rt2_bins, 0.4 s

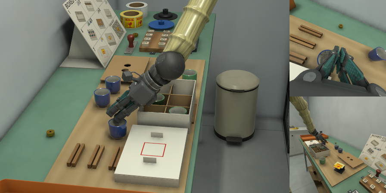R 711 256 878, 67 26 -70, 37 -93 0, 5. Base. Camera 75 1362 1614, 39 -79 -47, -91 -42 -3

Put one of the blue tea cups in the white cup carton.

0 128 127 141 128 128 128 255 128 128 128
